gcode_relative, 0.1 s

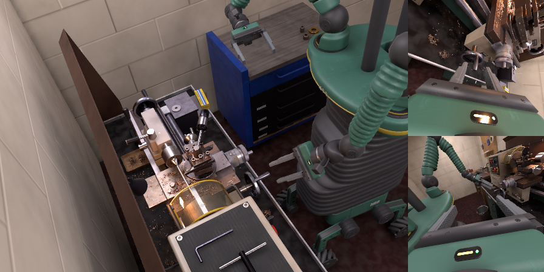R 365 -216 1140, 4 98 -19, 99 -6 -8, 110. L 502 213 1002, 69 -42 -59, 8 -76 64, 48. Base. Camera 853 905 2068, -13 -66 -74, -93 34 -14

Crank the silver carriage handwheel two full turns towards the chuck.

T2 G91 G1 X9.4 Y-5.8 Z-8.6 A0.0 B0.0 C-0.2 S48.4
